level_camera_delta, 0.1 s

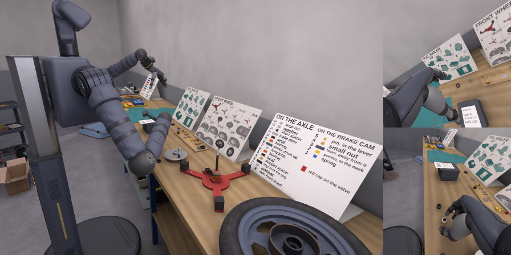R -211 468 1062, -42 90 4, 9 0 100, 16, tips 15 25 124, 15 68 126, 6 44 74, -10 40 66, -21 39 59. L -216 204 1370, 0 100 0, -75 0 -67, 96, tips 15 12 123, 21 -106 124, 4 -106 125, -13 -107 122, -28 -104 102. Base. Camera 523, 1 34 94, 100 -2 0

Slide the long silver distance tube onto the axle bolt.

R500505504500500500499t500500500i500500500m500500500r500500499l500500500 L500500500
